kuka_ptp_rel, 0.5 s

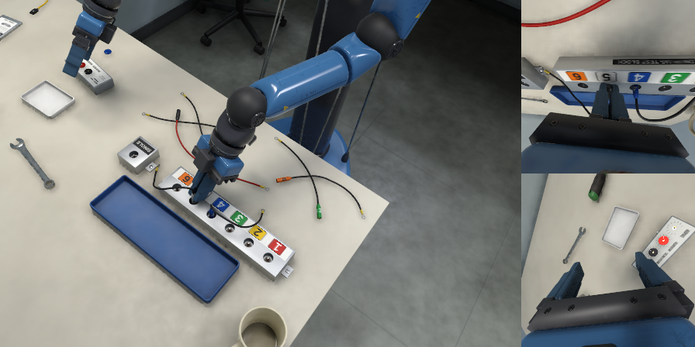R joints 22 -4 109 0 -69 -143, 503 -384 130, 54 -21 -82, -75 -56 -35, 94. L joints -22 11 79 -2 -59 4, 577 23 52, 48 -16 -86, 32 95 0, 8. Torso joints 750. Camera 905 326 779, -51 -26 -82, -56 83 9

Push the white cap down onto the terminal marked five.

R: PTP_REL {A1 -0.10, A2 0.03, A3 -0.04, A4 -0.08, A5 -0.02, A6 0.08}
L: PTP_REL {A1 0.38, A2 7.64, A3 -8.33, A4 0.97, A5 -11.94, A6 -0.92}
L: GRIP(0.5)
